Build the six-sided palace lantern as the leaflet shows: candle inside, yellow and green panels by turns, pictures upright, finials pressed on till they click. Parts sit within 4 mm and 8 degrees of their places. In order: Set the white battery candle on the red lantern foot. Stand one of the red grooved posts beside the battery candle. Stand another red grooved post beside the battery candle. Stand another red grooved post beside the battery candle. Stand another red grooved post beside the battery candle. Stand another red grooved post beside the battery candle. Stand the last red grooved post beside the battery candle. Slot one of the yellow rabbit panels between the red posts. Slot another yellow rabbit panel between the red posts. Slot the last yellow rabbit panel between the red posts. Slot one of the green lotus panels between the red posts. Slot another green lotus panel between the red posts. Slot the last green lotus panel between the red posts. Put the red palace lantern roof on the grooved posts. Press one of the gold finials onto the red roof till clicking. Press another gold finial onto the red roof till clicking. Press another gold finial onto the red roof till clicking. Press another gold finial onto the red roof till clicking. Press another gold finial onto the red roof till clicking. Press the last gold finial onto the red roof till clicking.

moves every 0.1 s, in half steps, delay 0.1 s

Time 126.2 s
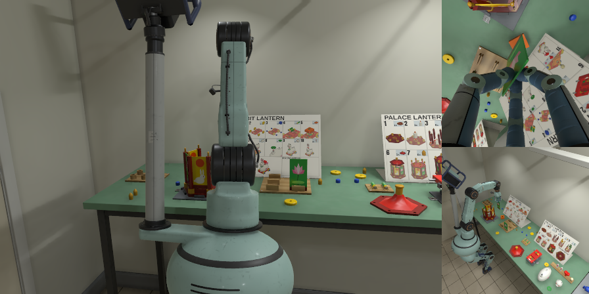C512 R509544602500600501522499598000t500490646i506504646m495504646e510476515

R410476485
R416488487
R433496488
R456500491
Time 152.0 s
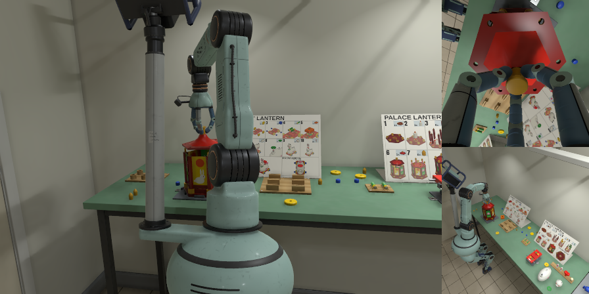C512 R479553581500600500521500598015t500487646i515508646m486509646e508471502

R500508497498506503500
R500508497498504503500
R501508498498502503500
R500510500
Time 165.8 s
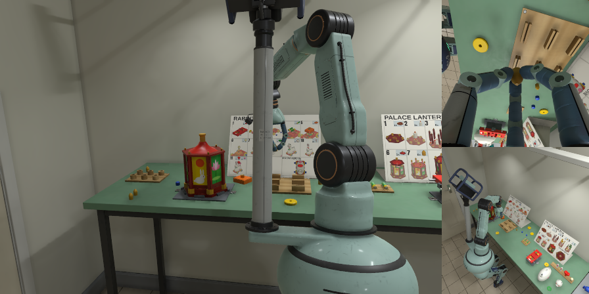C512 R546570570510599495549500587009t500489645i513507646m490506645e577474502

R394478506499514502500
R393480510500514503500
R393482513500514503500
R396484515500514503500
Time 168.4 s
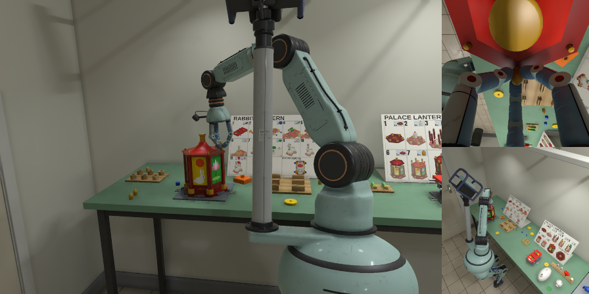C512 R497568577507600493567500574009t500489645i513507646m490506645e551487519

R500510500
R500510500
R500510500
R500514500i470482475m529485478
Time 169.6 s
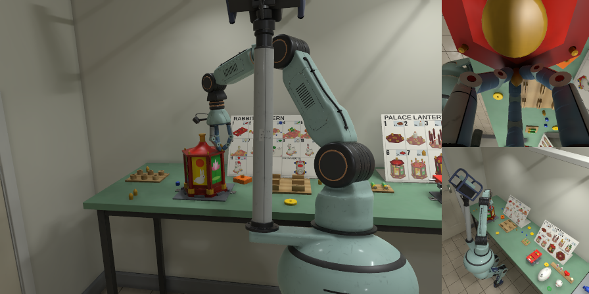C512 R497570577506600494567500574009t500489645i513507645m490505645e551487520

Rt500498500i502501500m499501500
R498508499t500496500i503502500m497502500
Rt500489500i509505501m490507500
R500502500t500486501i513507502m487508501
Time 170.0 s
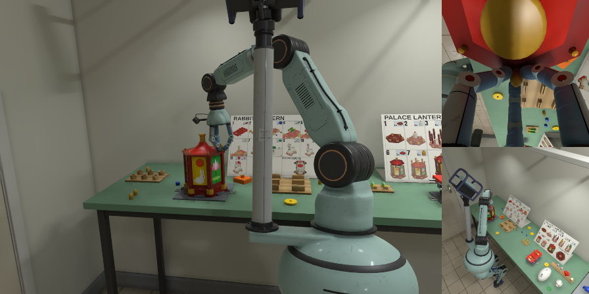C512 R497570577506600494567500574013t500486645i514508644m488506645e551488520

R500492500t500485501i514508502m491506501
R504480501t500489501i513508503
R516466502t500498501i506503502
R530462503t500503500i498499500
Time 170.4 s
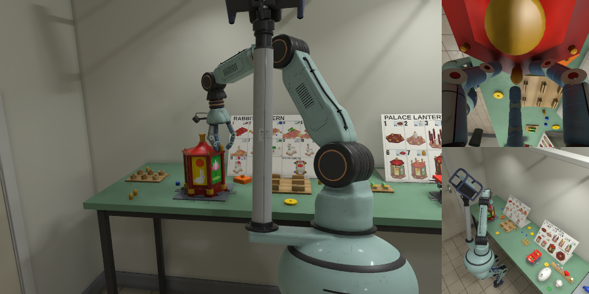C512 R498568577507600493567500574043t500470646i527516646m477513646e551487519

R555484508t500504500i495497500
R580510512
R593530514502500501500
R596538514
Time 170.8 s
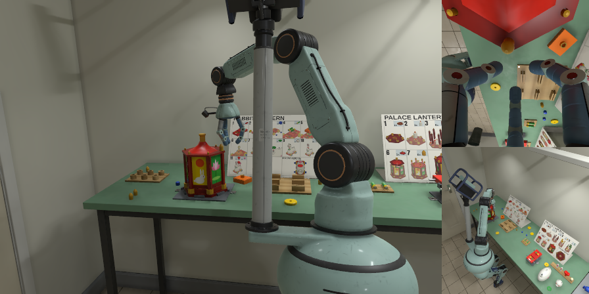C512 R509565578507600493567501574040t500472646i525514647m477513646e558483517

R599542514502500501500
R596542514502500501500
R597542513503500502500
R597542513
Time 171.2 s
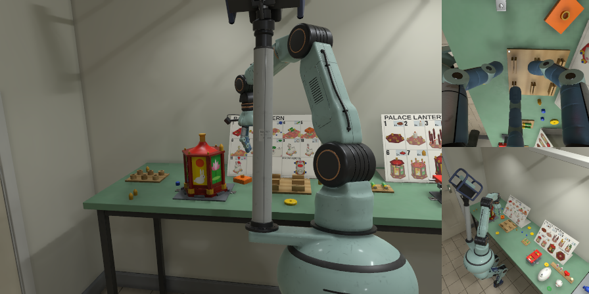C512 R531574582505600495567501574039t500473646i524514647m477513646e568480515

R599542514503500500500
R596542514503500500500
R599542514502500501500
R596540514503500502500
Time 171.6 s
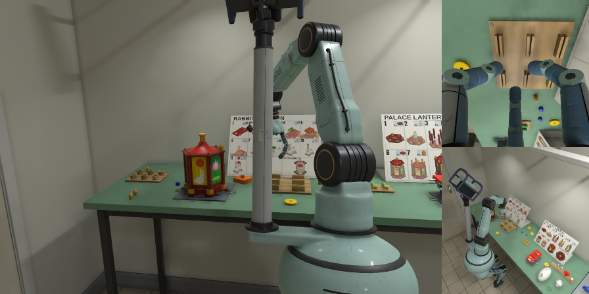C512 R552584584503600496567500574039t500473646i524514647m477513646e575480515

R596542514
R596544514503500500500
R596544514503500500500
R593544512
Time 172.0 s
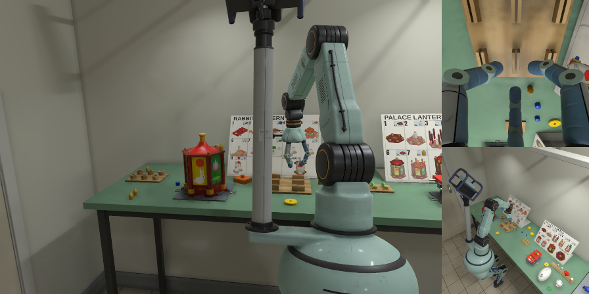C512 R574593587502600498567501574039t500473646i524514647m477513646e580481518

R585546511502500501500
R574544512
R557538509
R539526505
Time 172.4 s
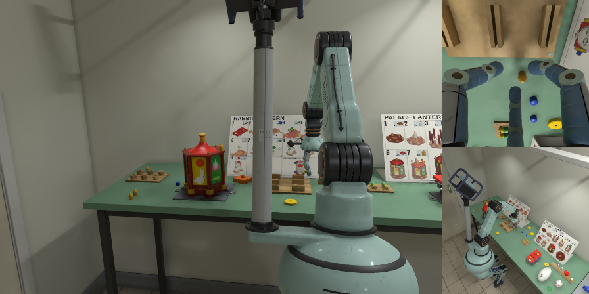C512 R592603590500600499567501574039t500473646i524514647m477513646e587486524

R520514503
R509508502
hold
R500500500
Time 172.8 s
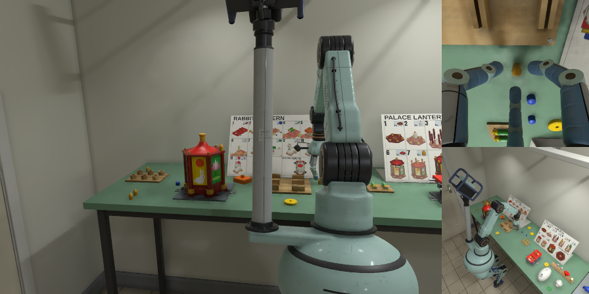C512 R598607591501600499567501574039t500473646i524514647m477513646e589488527

hold
hold
R503506500502486501500t500505500i495497499m504498500
R504512501503474502500
R504518501502476501500t500505500i495497500
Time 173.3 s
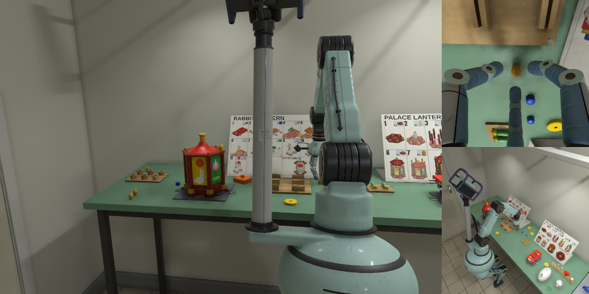C512 R598608591500600499564500577037t500474646i523513647m477513646e589488527

R503520500500482500500t500505500i496498500m504498500
R500518500t500505500i496498500m504498500
R500512500t500505500i496498500m504498500
Rt500505500i496498500m504498500
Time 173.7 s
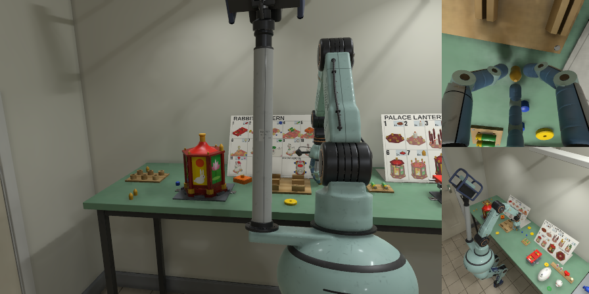C512 R599612591500600500553500585023t500482646i517510646m483510646e590490529

Rt500505500i496498500m504498500
Rt500505500i496497500m504497500
Rt500503500i496497500m502499500
Rt500509495i489493493m511493493
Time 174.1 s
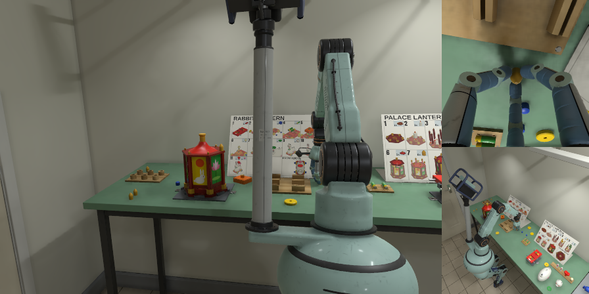C512 R599612591500600500553500585015t500486647i514508647m486509647e590490529

R500498500t500518489i477487484m523487484
R500488500t500525483i470482474m531482475
R496474499502498501500i471483476
R485454496502494501500t500523485m529483477
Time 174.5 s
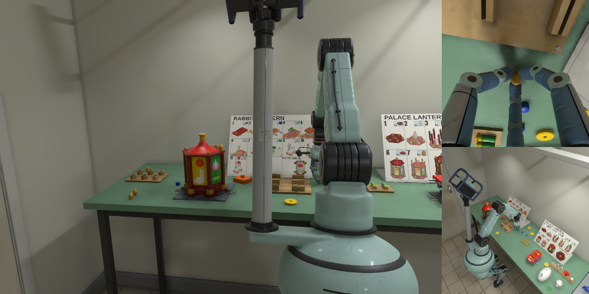C512 R599611591500600500553500585011t500488646i511507646m487507645e590489528

R471436492500490500500i472483477
R444436487498488499500
R421444481498484499500
R408452478500480500500
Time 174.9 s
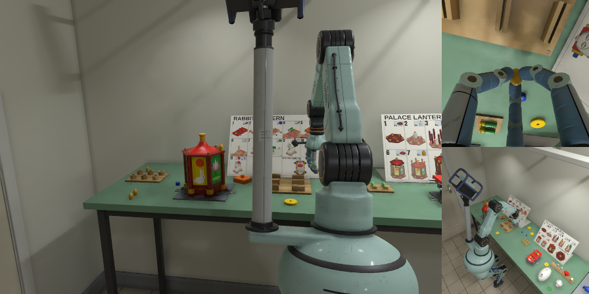C512 R592599589500600501548499588010t500489645i511507645m487507645e586483521

R405456476499480502500
R405460476499480502500
R405460476499476502500
R405460476499476502500
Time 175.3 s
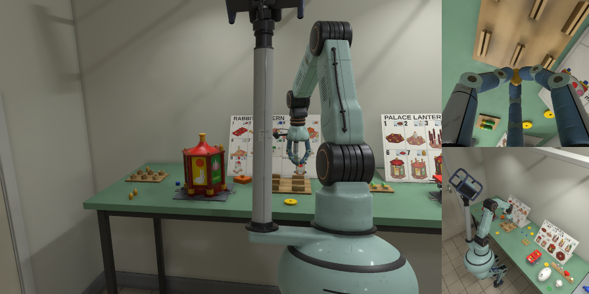C512 R569588584500600501532499595010t500489645i511507645m487507645e579477511

R403460477499476502500
R405460479499474502500
R402460476499474502500m530484477
R405462476499476502500
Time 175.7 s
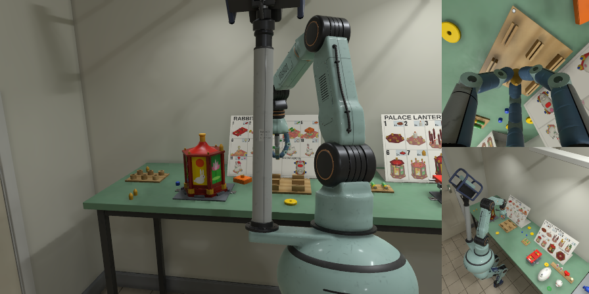C512 R550580579500600501515499599010t500489645i511507645m487507645e576476507

R403460477499474502500
R405460476499476502500
R405462476499476502500
R402462476499476502500
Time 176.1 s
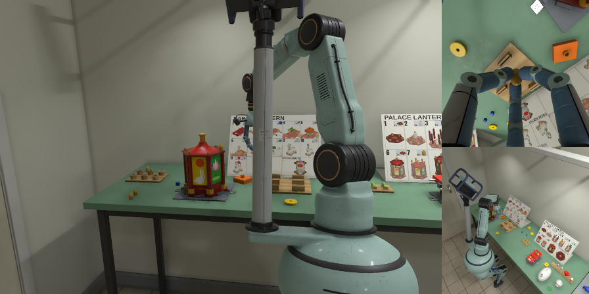C512 R529571574500600500497500600010t500489645i511507645m487507645e572476506

R400464475499478502500
R400476475499480502500
R400486475500482503500
R403494477500484503500
